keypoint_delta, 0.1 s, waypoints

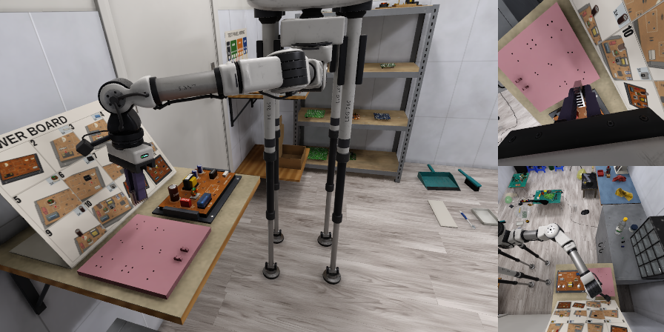R -283 350 553, -6 100 -7, -80 0 60, 16. Base. Camera 437, -3 47 88, 100 6 0

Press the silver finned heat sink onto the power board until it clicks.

R510491506489500503507500501 B500500500
